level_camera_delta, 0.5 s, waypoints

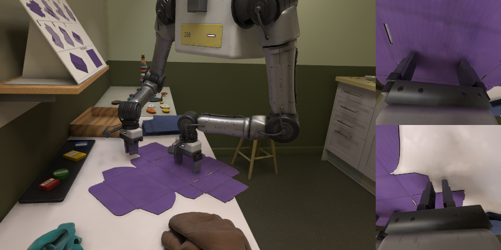R -219 474 1016, 0 100 0, -70 0 71, 18. L 15 487 933, 0 100 0, -70 0 71, 90. Base. Camera 507, 1 33 94, 100 -4 0

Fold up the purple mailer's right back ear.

R499511502500500500483 L499511500501499499500 B500500500
